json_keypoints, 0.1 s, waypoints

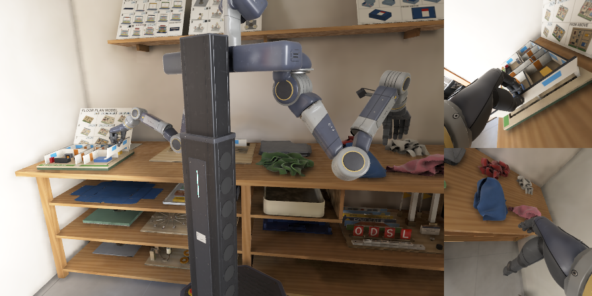R 351 -461 223, 0 0 -100, 100 0 0, 96, tips 15 -12 123, 21 106 124, 4 106 125, -13 107 122, -28 104 102. L -31 785 112, -11 24 -96, 48 -84 -26, 1, tips 15 -38 124, 23 -54 125, 6 -53 126, -10 -43 56, -22 -41 51. Base. Camera -788 -646 477, 73 63 -26, 65 -76 -3
{"right": {"points": [351.6, -461.5, 343.4, 293.3, -461.4, 223.5, 409.3, -461.4, 223.2], "thumb": [15.0, -12.1, 123.1], "index": [21.1, 105.7, 124.2], "middle": [4.0, 106.3, 125.3], "ring": [-12.5, 106.7, 121.6], "little": [-28.1, 104.4, 102.2]}, "left": {"points": [-18.4, 756.2, 227.8, -26.4, 776.7, 109.4, -36.3, 793.9, 114.8], "thumb": [14.7, -38.3, 124.4], "index": [23.0, -54.4, 125.4], "middle": [5.8, -53.3, 125.8], "ring": [-10.4, -43.1, 56.1], "little": [-22.0, -41.4, 51.2]}, "base": [0.0, 0.0, 0.000]}

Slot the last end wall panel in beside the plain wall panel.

{"right": {"points": [351.9, -462.2, 343.4, 293.7, -462.1, 223.5, 409.7, -462.1, 223.3], "thumb": [14.9, -12.0, 123.1]}, "left": {"points": [-21.9, 766.4, 191.8, -30.0, 787.1, 73.4, -39.6, 803.9, 78.7], "thumb": [16.9, -58.7, 115.6], "index": [21.2, -44.6, 121.6], "middle": [5.4, -42.4, 120.2], "ring": [-10.8, -42.6, 55.6], "little": [-21.2, -40.5, 52.0]}, "base": [0.5, -0.5, 0.000]}
